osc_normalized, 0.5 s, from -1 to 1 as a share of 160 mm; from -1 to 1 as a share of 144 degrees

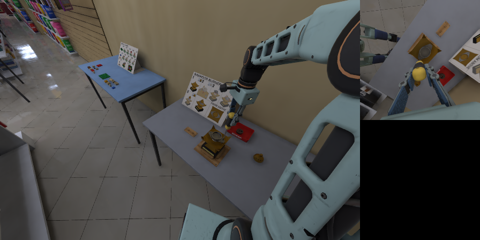R 481 69 318, 0 0 -100, 86 51 0, 30. Base. Camera -4 162 749, 66 23 -72, 34 -94 0

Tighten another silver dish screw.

[0.003, 0.010, 0.000, 0.002, 0.004, 0.443, 0.69, 0.000, 0.000, 0.000]
